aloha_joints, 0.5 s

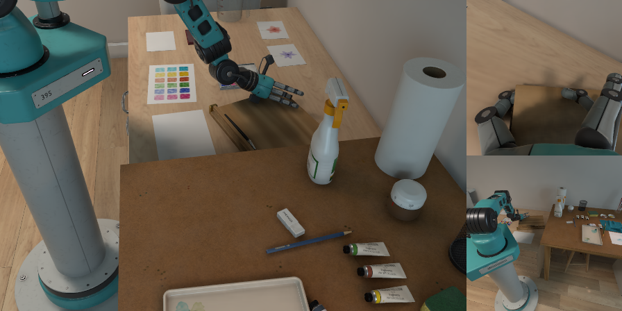R joints -62 92 70 17 -40 82, 417 587 21, 59 63 -50, 81 -45 38, 48, tips 0 -33 108, 19 86 109, 0 30 109, -19 86 109. Camera 904 -426 781, -41 61 -67, 82 57 2
[-1.080, 1.601, 1.221, 0.296, -0.690, 1.436, 0.45, 0.000, -0.033, 0.108, 0.019, 0.086, 0.109, 0.000, 0.030, 0.109, -0.019, 0.086, 0.109]

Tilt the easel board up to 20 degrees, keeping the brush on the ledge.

[-1.102, 1.699, 1.186, 0.456, -0.976, 1.637, 0.43, 0.000, -0.030, 0.107, 0.019, 0.086, 0.109, 0.000, 0.030, 0.109, -0.019, 0.086, 0.109]
